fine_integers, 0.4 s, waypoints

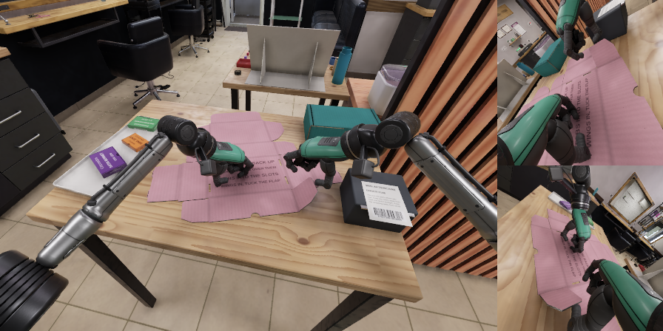R 504 -190 46, 6 6 -100, 66 75 9, 30, tips 16 16 107, 16 77 108, 6 44 74, -10 40 66, -21 39 60. L 557 -17 -5, 2 -1 -100, -41 91 -2, 15, tips 15 -25 103, 18 -67 105, 6 -44 68, -10 -41 61, -21 -40 55. Base. Head -6 34. Camera 161 -10 433, 72 -9 -69, -10 -99 2
50351,-18993,4630,10941,29010,1207,2972,1590,1584,10693,1628,7742,10766,624,4371,7437,-997,3996,6638,-2142,3933,5953,55677,-1734,-465,-6599,30574,-240,1495,1484,-2527,10304,1771,-6678,10451,639,-4366,6833,-952,-4091,6103,-2130,-3977,5496,0,0,0,-1060,5930

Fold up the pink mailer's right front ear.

50291,-14316,5036,11119,29000,1255,2664,1912,1897,10531,1580,7692,10817,600,4371,7424,-1001,4004,6597,-2107,3930,5948,55569,-1701,-1960,-6594,30698,-209,1927,1644,-2276,10600,1671,-7086,10737,638,-4362,7230,-952,-4091,6303,-2130,-3977,5696,-20,0,6,-988,5941
